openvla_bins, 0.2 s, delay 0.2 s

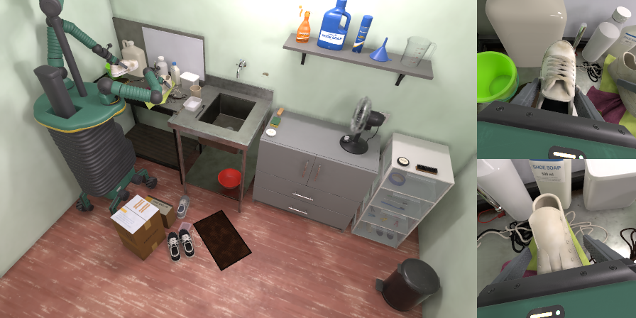R -627 -612 2425, 17 11 98, 94 26 -20, 109. L -943 -762 2389, 37 18 91, 78 47 -41, 68. Base. Camera 2286, 5 -70 -71

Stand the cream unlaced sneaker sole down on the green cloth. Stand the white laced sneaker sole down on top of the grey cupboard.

126 125 119 128 128 128 255 128 128 128 128 128 128 137 128 128 128
